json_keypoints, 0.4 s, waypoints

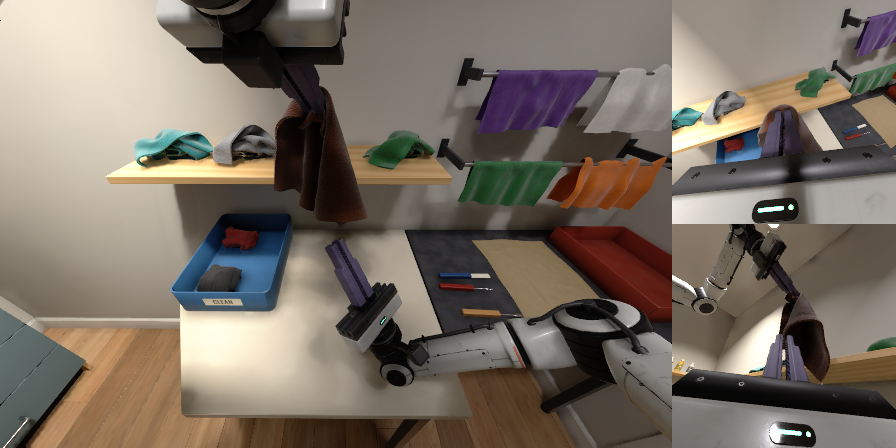R 443 -2 298, 42 46 79, 74 -68 0, 7. L 501 32 521, 82 -18 -54, -22 -98 0, 4. Base. Head 0 38. Camera 157 0 575, 79 0 -61, 0 -100 0
{"right": {"points": [393.3, -56.5, 203.3, 433.4, 7.2, 297.7, 453.0, -10.8, 297.8]}, "left": {"points": [402.6, 53.9, 586.0, 498.6, 20.0, 521.3, 503.9, 43.7, 521.3]}, "base": [0.0, 0.0, 0.000], "head": [-0.002, 0.659]}

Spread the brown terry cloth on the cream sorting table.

{"right": {"points": [398.1, -51.6, 212.4, 421.1, 28.0, 306.7, 475.1, -21.8, 307.0]}, "left": {"points": [402.6, 53.9, 586.2, 498.7, 20.6, 521.6, 503.7, 42.7, 521.6]}}
